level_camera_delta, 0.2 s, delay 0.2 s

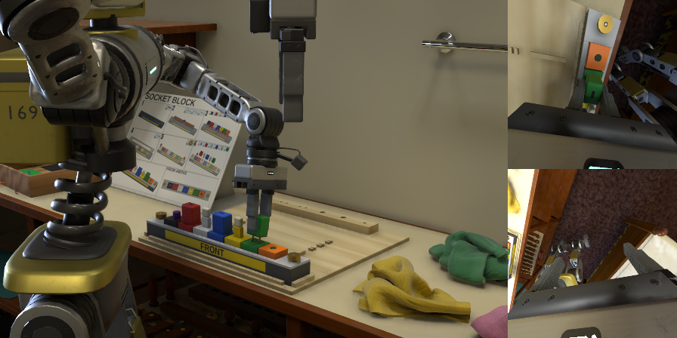R 40 132 834, 0 100 0, 0 0 -100, 110. L 8 482 1451, -7 97 -22, -67 -21 -71, 25. Base. Camera 1361, 0 24 97, 100 0 0

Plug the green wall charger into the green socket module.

R500500500 L498501499509500492476
